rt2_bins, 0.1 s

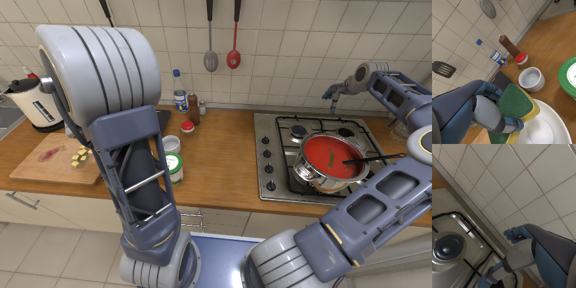R 801 -410 180, 0 0 -100, 100 0 0, 81, tips 12 -11 103, 18 89 104, 3 90 106, -11 90 102. L 552 345 148, 0 -4 -100, -100 6 0, 41, tips 14 -8 105, 18 -63 106, 3 -60 106, -11 -60 103. Camera 140 6 644, 65 6 -76, 9 -100 0

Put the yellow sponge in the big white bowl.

0 128 128 128 128 128 128 0 128 128 128 128 128 128 128 128 128 128 128 128 126 133 121 128 128 128 175 128 128 128 128 128 128 128 128 128 128 128 128
